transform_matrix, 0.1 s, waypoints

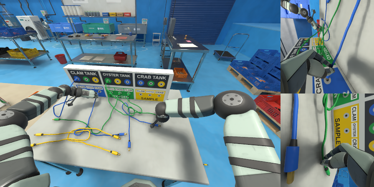R 554 -97 814, 22 -44 -87, 92 40 3, 0, tips 13 33 106, 13 46 106, 5 38 53, -8 36 47. L 614 405 871, 62 -8 -78, 2 100 -9, 0, tips 13 -28 104, 14 -43 105, 5 -38 53, -8 -36 47. Base. Head 7 41. Camera 138 12 1370, 74 9 -66, 12 -99 0
right matrix: -0.331 0.918 0.219 0.554 0.805 0.396 -0.441 -0.097 -0.492 0.030 -0.870 0.814; gripper: 0.000; thumb: 0.013 0.033 0.106; index: 0.013 0.046 0.106; middle: 0.005 0.038 0.053; ring: -0.008 0.036 0.047
left matrix: -0.787 0.019 0.616 0.614 -0.042 0.996 -0.084 0.405 -0.615 -0.092 -0.783 0.871; gripper: 0.000; thumb: 0.013 -0.028 0.104; index: 0.014 -0.043 0.105; middle: 0.005 -0.038 0.053; ring: -0.008 -0.036 0.047
base: 0.000 0.000 0.000
head: 0.116 0.723

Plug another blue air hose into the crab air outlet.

right matrix: -0.332 0.918 0.218 0.553 0.805 0.396 -0.441 -0.097 -0.491 0.030 -0.871 0.813; thumb: 0.016 0.060 0.093; index: 0.019 0.019 0.092
left matrix: -0.791 0.017 0.612 0.620 -0.042 0.996 -0.082 0.401 -0.611 -0.090 -0.786 0.867; thumb: 0.015 -0.052 0.095; index: 0.019 -0.020 0.093; middle: 0.005 -0.037 0.054; ring: -0.008 -0.035 0.048
base: 0.001 0.000 -0.001
